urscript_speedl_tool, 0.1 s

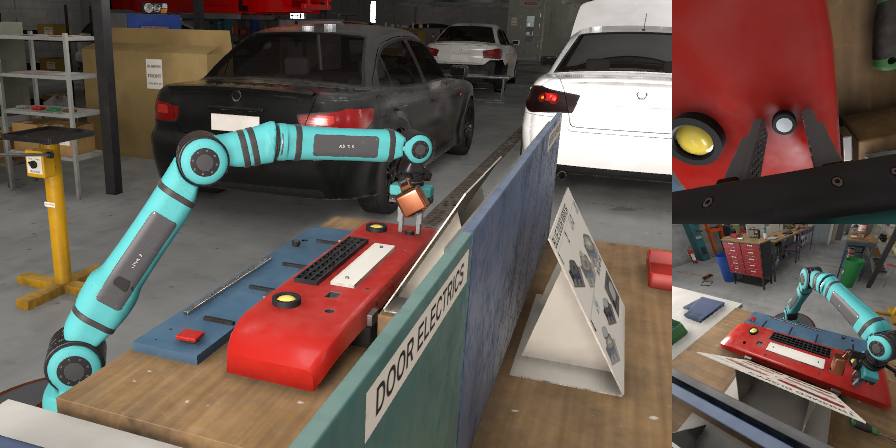R 211 536 1803, 0 100 0, 94 0 -35, 37. Camera 619, 1 28 96, 100 -2 0

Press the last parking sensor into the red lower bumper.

speedl(in_tool([0.000, 0.001, -0.011, 0.00, 0.00, 0.00]), a=5)
rq_move(168)
